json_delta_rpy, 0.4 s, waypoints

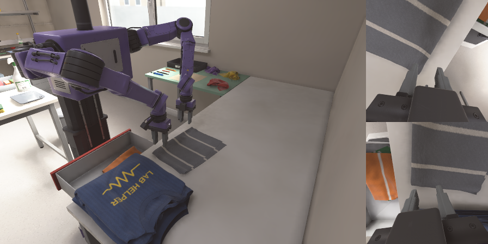R 390 3 863, 0 1 -100, 100 9 0, 39. L 397 239 863, 0 0 -100, -100 -9 0, 37. Base. Camera 843 -617 1416, -41 76 -50, 88 48 0

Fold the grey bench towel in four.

{"right": {"position": {"x": 60.5, "y": -7.9, "z": 6.6}, "rotation": {"roll": 0.0, "pitch": 0.3, "yaw": 21.7}}, "left": {"position": {"x": -1.7, "y": -55.0, "z": 7.0}, "rotation": {"roll": 0.2, "pitch": 0.0, "yaw": 20.8}, "grip": 0.44}}
